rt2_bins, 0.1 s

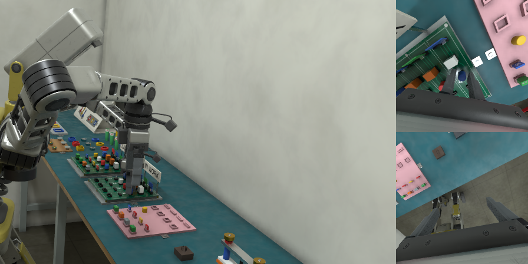R 322 -243 284, 0 0 -100, 0 -100 0, 110. L 403 264 38, 0 0 -100, -52 -86 0, 27. Base. Camera 133 -1406 695, 28 93 -24, 96 -26 12

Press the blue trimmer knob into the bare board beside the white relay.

0 128 128 128 128 128 128 0 129 126 134 128 128 128 179 128 128 128
